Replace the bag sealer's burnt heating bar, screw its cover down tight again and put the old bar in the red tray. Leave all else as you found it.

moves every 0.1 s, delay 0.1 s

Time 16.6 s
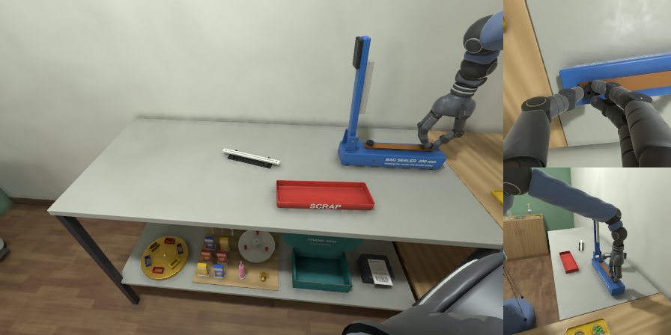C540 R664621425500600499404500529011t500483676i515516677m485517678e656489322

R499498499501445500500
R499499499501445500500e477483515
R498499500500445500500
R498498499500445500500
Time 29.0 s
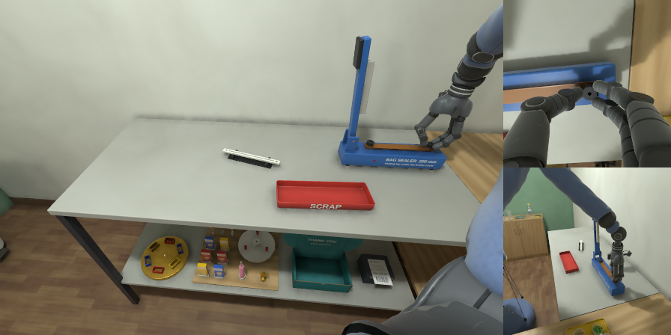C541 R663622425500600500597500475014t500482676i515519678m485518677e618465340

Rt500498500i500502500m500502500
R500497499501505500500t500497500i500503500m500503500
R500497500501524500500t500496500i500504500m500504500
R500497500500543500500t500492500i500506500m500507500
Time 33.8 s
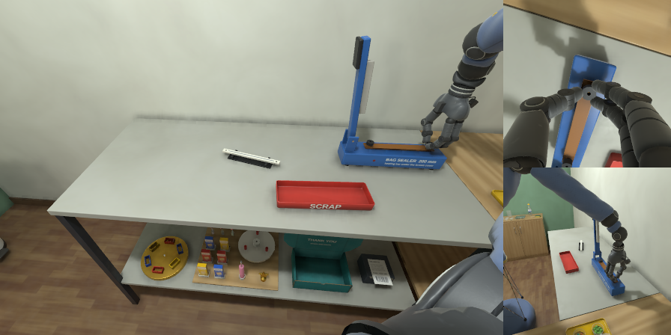C541 R663622426500600500511500401012t500482676i515517678m485517677e638473330

R497498498501445500500i500491496
R498497498501445500500
R499498498501445500500
R499498498500448500500t500507497i500492497m500495498
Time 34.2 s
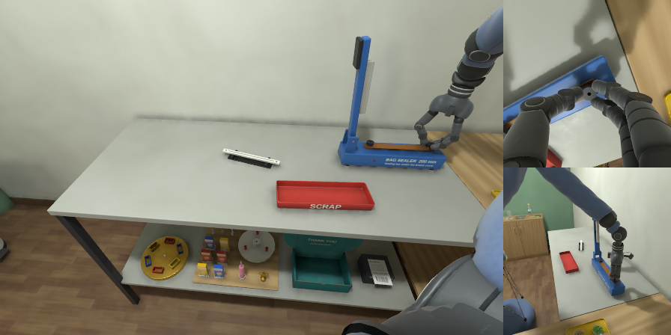C541 R663622425500600500586500448012t500482676i515517678m485517678e625467337

R499497498500464500500t500503499i500497499m500498499
R499497499500484501500t500499500i500501500m500501500
R500497499501497501500t500498500i500502500m500502500
R500497499501505500500t500497500i500503500m500503500
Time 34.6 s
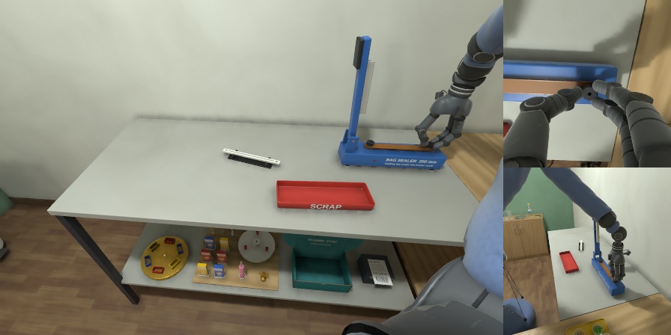C541 R663622425500600499599500490015t500481676i515519678m485519678e617465341

R500497500500524500500t500496500i500504500m500504500
R499497500500543500500t500493500i500507500m500507500
R500498499500553500500m500507500
R501498499500555500500m500504500
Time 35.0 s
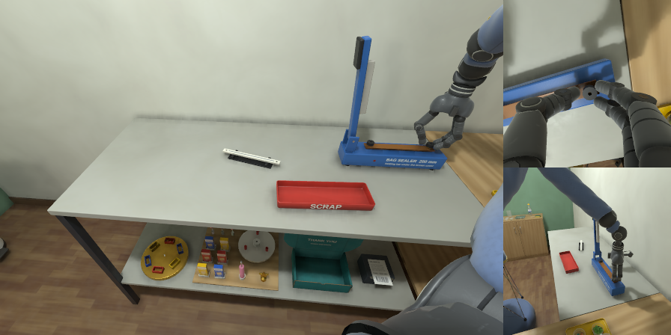C541 R663621425500600500586500448026t500475676i515524678m485524678e622466338

R501499499500555500500t500498500
R500498499500554500500
R500498499500554500500
R500498499500555500500
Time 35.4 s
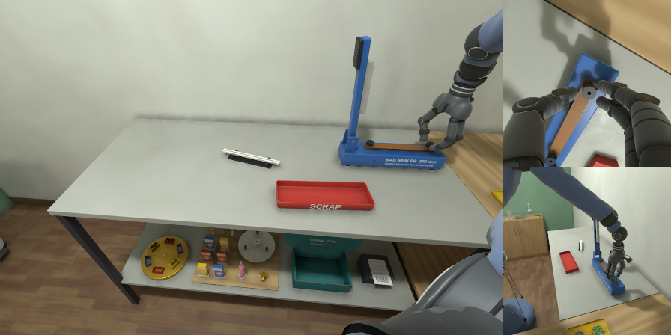C541 R663621426500600500531500405031t500473676i515526678m485527678e635471331

R501499499499555500500e523523496
R501498498499555500500
R500498498500554500500
R500498498500554500500
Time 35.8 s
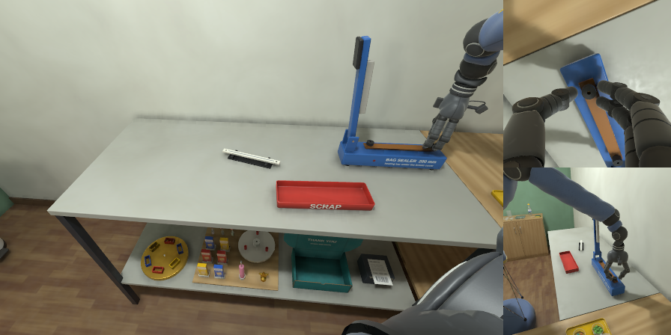C541 R664621426500600500442500418032t500472676i515527678m485527678e646479326

R501498497499554500500
R500499498499555500500
R499499498500554500500e517526499
R499499497500552500500
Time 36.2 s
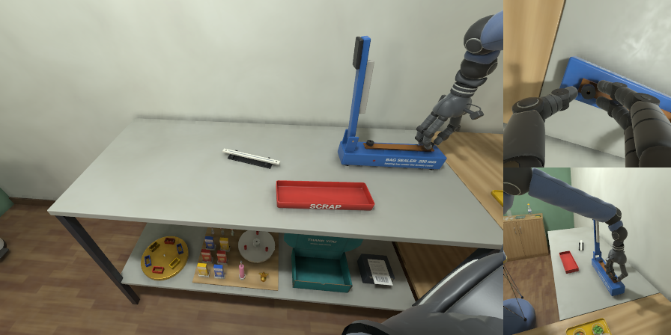C541 R664621425500600500401500486032t500472676i515527678m485527678e656489322

R499497497500552500500
R499498497499552500500t500501500i500499500m500499500
R499499498499552500500t500504500i500495500m500495500
R499500498500552500500
